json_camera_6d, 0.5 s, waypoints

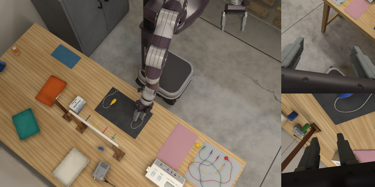R -13 137 1455, -32 76 57, 79 -12 60, 36. L 486 -346 1357, -1 93 38, -100 -2 2, 94. Base. Camera 1554, -1 -34 -94
{"right": {"position": [-0.013, 0.137, 1.455], "rotation": [-0.524, -0.642, 0.560, 0.791, -0.122, 0.599], "gripper": 0.036}, "left": {"position": [0.486, -0.346, 1.357], "rotation": [-0.022, 0.377, -0.926, -1.000, -0.015, 0.018], "gripper": 0.094}, "base": [0.000, 0.000, 0.000]}

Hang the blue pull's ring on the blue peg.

{"right": {"position": [0.022, 0.111, 1.561], "rotation": [0.439, -0.666, 0.603, 0.877, 0.463, -0.126], "gripper": 0.036}, "left": {"position": [0.486, -0.346, 1.357], "rotation": [-0.022, 0.377, -0.926, -1.000, -0.016, 0.017], "gripper": 0.094}, "base": [0.000, 0.000, 0.000]}
